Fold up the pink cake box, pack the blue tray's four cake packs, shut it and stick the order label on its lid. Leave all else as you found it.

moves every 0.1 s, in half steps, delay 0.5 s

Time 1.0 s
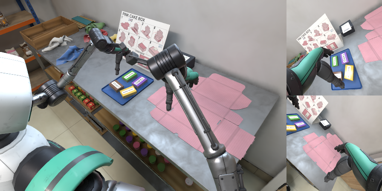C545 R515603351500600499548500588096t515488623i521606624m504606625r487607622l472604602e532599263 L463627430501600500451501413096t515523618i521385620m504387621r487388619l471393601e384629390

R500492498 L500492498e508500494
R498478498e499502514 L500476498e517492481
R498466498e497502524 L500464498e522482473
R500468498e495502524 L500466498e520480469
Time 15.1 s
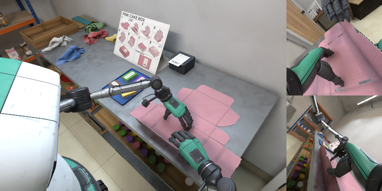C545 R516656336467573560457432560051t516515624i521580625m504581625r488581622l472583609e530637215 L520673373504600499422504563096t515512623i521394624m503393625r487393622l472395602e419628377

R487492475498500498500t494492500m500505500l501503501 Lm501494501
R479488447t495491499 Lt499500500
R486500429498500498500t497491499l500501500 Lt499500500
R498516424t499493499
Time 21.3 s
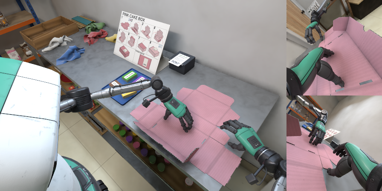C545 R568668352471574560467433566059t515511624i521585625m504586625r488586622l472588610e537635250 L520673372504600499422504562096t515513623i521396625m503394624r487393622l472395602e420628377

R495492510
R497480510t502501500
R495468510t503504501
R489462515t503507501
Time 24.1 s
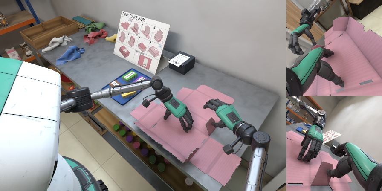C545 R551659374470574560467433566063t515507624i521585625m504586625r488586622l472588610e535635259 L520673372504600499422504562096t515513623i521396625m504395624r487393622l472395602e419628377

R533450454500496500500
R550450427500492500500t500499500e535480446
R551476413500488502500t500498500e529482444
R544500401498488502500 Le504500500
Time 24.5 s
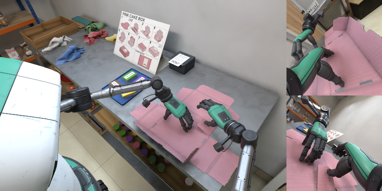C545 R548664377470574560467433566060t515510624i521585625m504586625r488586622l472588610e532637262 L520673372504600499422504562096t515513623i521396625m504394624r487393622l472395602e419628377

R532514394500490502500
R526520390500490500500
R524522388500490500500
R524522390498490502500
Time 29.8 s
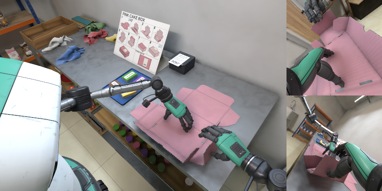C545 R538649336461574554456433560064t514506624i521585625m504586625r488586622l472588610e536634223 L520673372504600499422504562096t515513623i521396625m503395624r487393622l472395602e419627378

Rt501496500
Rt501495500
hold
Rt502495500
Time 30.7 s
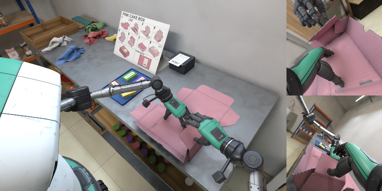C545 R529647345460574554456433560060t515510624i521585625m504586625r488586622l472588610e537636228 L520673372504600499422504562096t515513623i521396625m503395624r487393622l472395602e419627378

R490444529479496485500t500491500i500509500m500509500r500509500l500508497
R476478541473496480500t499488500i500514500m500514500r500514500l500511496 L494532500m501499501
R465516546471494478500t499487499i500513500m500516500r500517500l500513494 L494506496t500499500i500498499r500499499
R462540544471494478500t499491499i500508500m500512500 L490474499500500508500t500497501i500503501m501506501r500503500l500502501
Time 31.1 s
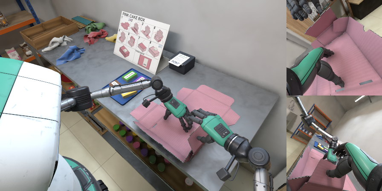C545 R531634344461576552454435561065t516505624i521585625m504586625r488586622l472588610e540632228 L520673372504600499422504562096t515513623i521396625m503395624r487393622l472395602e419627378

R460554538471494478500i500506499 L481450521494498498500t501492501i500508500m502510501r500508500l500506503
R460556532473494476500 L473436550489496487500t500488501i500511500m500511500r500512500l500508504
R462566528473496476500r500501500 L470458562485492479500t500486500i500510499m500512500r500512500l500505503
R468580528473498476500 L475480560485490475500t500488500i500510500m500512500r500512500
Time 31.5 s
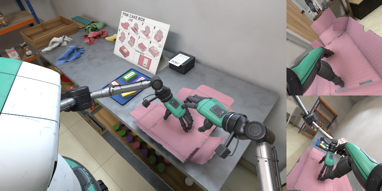C545 R527631350470588537445453569092t515492624i521599625m504600625r487600622l472599605e546623239 L520673372503600500422503562096t514512623i521396625m502393624r487393622l472395602e419627378

R475590523475498477500 L483496559484488473500t500486501m500505501l501504502
R481596517479498479500 L487498559482488473500t500497500i500502500m500501500r500501500l501500500
R488602509485500485500e485516525 L485500559482488471500t500495500i500502500m500501500r500502500l500504501
R494604504e484524509 L483498557484488471500t500502500i500501500m500502500l500507502
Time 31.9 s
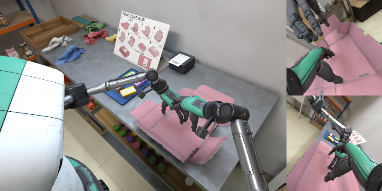C545 R520643356484597517436477574096t515488623i521605624m504606625r487606622l472604602e546621251 L516663380510599493421512560078t515500624i521408625m504406625r487405622l472403606e413625381

R498586500498500496500 L483500557484488471500m500502500
R498560500 L487498557482488471500t500502500
R500532500 L487502555482488471500
L487504553484488473500
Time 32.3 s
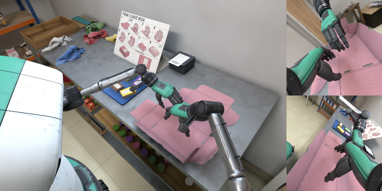C545 R517663360498600501434498575096t515488623i521605624m504606625r487607622l472604602e543623260 L513662392530594483421535550063t515491624i521414625m504412625r487411622l473405607e406629379

L491520545487490479500
L494532534491494484500
L499536520495496490500
Rm499501502 L500530508
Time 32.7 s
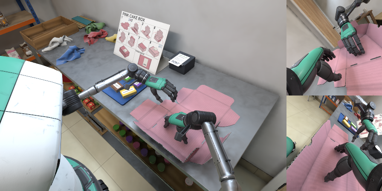C545 R516674360499600502434498575096t515488623i521605624m505606624r487607622l472604602e541626260 L511661404553581475427558537062t515492625i521415625m504414625r488414622l473412609e405633377

Rt501501500 L502518502
Rm498501502
Lt500501500
hold
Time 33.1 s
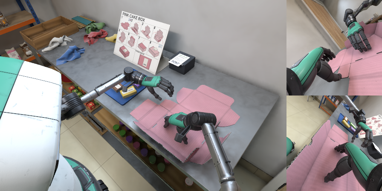C545 R516674360499600502434498575096t515487623i521605624m505606624r487607622l472604602e541627260 L510666410562574473433568530062t515492625i521415625m504414625r488414622l473412609e408635375

Lt500502500
R502520498494502498500t501502500m498502501
hold
hold
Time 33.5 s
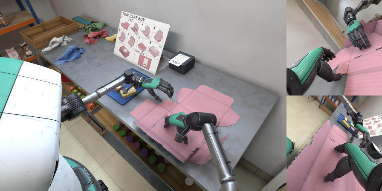C545 R516674360499600503433497575096t515487622i521605624m504606625r487607622l472604602e541627260 L510667410562574473432567530061t515491624i521415625m504414625r488414622l473412609e409636374

Rt502504501 Lt500503500
Rt502505502
Rt502506502
R500524500t502505502 L504504500
R500532500t502504501m497501501 L510500495
R500534498 L515500489t500503500
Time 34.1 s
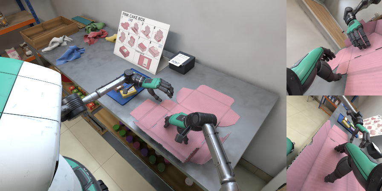C545 R516674360499600503434497575096t515488622i521605624m505607625r487607622l472604602e541627260 L510667410561574473432567530061t515491624i521415625m504414625r488414622l473412609e409636374

R502536498 L519502487e502500502
L518498491t501500500e500498504
L512492495t501497500e498500506
L512482497t502494500
Rm497502501 L512472497t503492500
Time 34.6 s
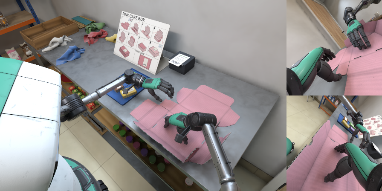C545 R516674360499600503434497575096t515487622i521605624m504606625r487607622l472604602e541627260 L512667408562574473432567530065t514494624i521415625m504414625r488414622l473412609e409636374

L516464493t504490501
L521462487t504489501
L529462480t504487501
Rm497503501 L535466474t505485500
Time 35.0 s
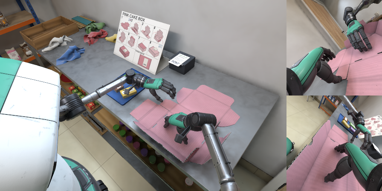C545 R516674360499600503434497575096t515487622i521605624m504606625r487607622l472604602e541627260 L513664407561575474432566530070t513499624i521415625m504414625r488414622l473412609e408636375

L525472485t505484500
L499480512t505484500
Rm497503501 L474504542
L455540559498500498500t499503501
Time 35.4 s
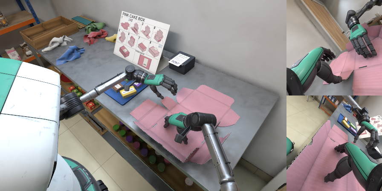C545 R516674360499600503434497575096t515487622i521605624m504606625r487607622l472604602e541627260 L515656405561575474432566531070t513500624i521415625m504414625r488414622l473412609e407634376

L468572544t498508501
L499574518t497508500
L532554494
Rt502504501 L555526479
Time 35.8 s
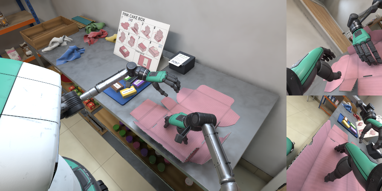C545 R516674360499600503434498575096t515488623i521605624m504607625r487607622l472604602e541627260 L515651406561575474432567531054t518483624i521415625m504414625r488414622l473412609e407633377

Rm496502502 L557496477t500501500e524496499
L543474480
L529464482
Rm496502501 L531466476
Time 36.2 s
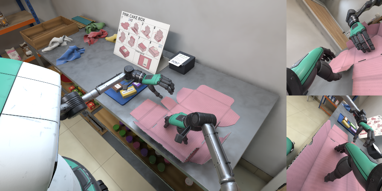C545 R516674360499600503434497575096t515488623i521605624m504607625r487607622l472604602e541627260 L513664410562574473433567530061t515491624i521415625m504414625r488414622l473412609e412635375

L538476470
L544488465t500498500
Rt503504501 L544502465
L540516470t500497500
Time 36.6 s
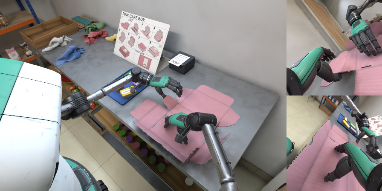C545 R516674360499600503434497575096t515488623i521605624m504606626r487607622l472604602e541627260 L522659404561574473432567530064t515493624i521415625m504414625r488414622l473412609e414634375

L536526472
L531534478t501497500
L523536485
L516530493
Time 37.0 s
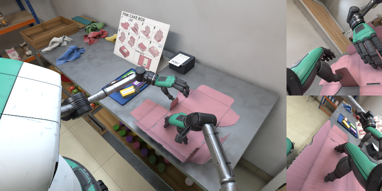C545 R516674360499600503433497575096t515488623i521605624m504606626r487607622l472604602e541627260 L530656396561574473432567530064t515493624i521415625m504414625r488414622l473412609e417635374

L500502506500496506500t501505500i500494500m500495500r500495500l500498500
L479460521505488516500t501513500i500489500m500489500r500489500l500493498e450480531
Rm496503501 L462438530507480526500t501519500i500484500m500485500r500485500l500489496
Rm495503500 L456446533508478530500t500519498m500485500r500485500l500490496
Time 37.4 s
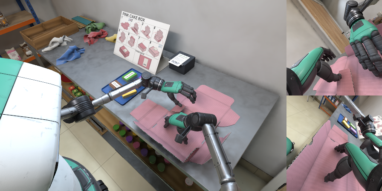C545 R516674360499600503433497575096t515488623i521605624m504606626r487607622l472604602e541627260 L535661391561574473432567530062t515491624i521415625m504414625r488414622l473412609e421637371

L462464528502478530500t499510498i500493499l500492496
L471476524494478526500t499503499i500496499l499494497
L479482517485478525500
Rm496503501 L483488513479478523500l500498499
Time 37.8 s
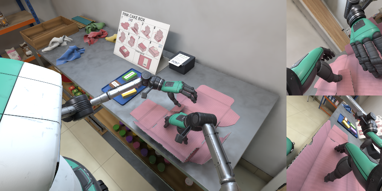C545 R516674360499600503433497574096t515488623i521605624m504606626r487607622l472604602e541627260 L530654395554582482422557526091t516507624i521400626m504401625r487400622l472403606e413633375

L487490511475476523500
L486492509475476523500
L486490509475478521500
Rt503504500 L486490509475476521500
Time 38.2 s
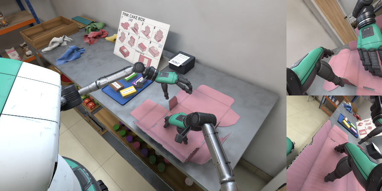C545 R516674360499600503433497574096t515488623i521605624m504606625r487607622l472604602e541627260 L524649398542590485411544513096t515513623i521396625m504394625r487394622l472396603e405626381

L490494509475476519500
L494498506475476515500
Rt505505502 L496502506474474507500
Rt504505502 L500504506474472503500
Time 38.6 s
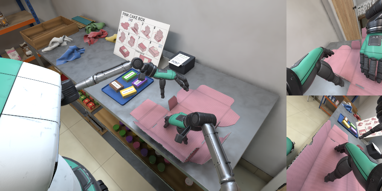C545 R516674360499600503433497574096t515488623i521605624m504606625r487607622l472604602e541627260 L519646399529592475404527489096t515512623i521396625m504394625r487394622l472396602e404621384

L504508504474470499500e484500501
L506508504474470497500
Rt504505501m497504501 L508512502476470495500
L508512502476470495500
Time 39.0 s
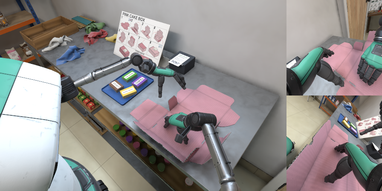C545 R516674360499600503433497574096t515487622i521605624m504606625r487607622l472604602e541627260 L518645399527589464406515468096t515512623i521396625m504394625r487394622l472396602e403619385

L508512502476470495500
L508512502476470495500
L506524502478474495500
Rt503504500 L504542502484480497500
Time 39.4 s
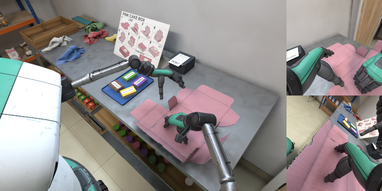C545 R516674360499600503433497574096t515487622i521605624m504606625r487607622l472604602e541627260 L519646398537581455416509447096t515512623i521396625m504394625r487394622l472396602e400620385

L502560502490488499500
Rm496503501 L502572502
L502564504498498500500
L502544504
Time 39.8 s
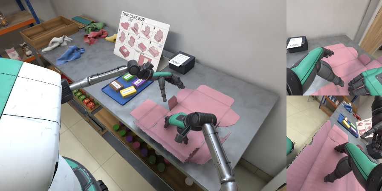C545 R516674360499600503433497574096t515488622i521605624m504607625r487607622l472604602e541627260 L520648397548573451426503432096t515512623i521396625m504394625r487394622l472396602e397622383

L502522504
hold
hold
hold
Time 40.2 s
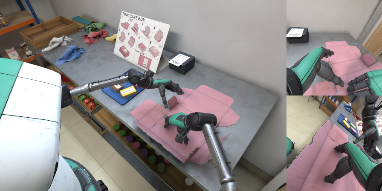C545 R516674360499600503433497574096t515488621i521605624m504607625r487607622l472604602e541627260 L520660397551571451430500428096t515512623i521396625m504394625r487394622l472396602e396627381

hold
L502504506
Rm496502501 L502506508
L505508510
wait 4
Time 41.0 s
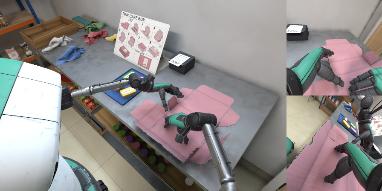C545 R516674360499600503433497574096t515488621i521605624m504607625r487607622l472604602e541627260 L520662397551571451430500428096t515512623i521396625m504394625r487394622l472396602e397628381

hold
Rm495501502
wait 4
Rm496501501
hold
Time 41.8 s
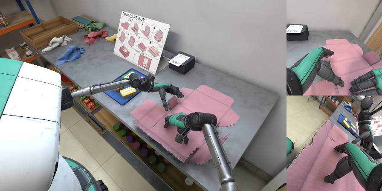C545 R516674360499600503433497574096t515488621i521605624m504607626r487607622l472604602e541627260 L521662397551571451430500428096t515512623i521396625m504394625r487394622l472396602e397628381

hold
hold
Rm496501500
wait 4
Rm496501502
hold
hold
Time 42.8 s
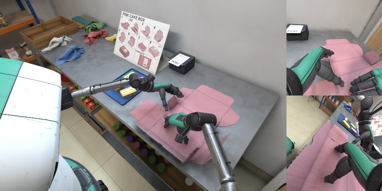C545 R516674360499600503433497574096t515487621i521605624m504607625r487607622l472604602e541627260 L521662397551571451430500428096t515512623i521396625m504394625r487394622l472396602e397628381

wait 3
Rm496500502
hold
hold
L492506492
L483508483
L481502483
L487494487t500502499i500496498m500497499r500497498l500498498
L485484485t500503499r500497498l500497498
Rm496500501 L483480477t500502499
L474478471t500506496i500492495m500495496r501494497l499494496e464482502
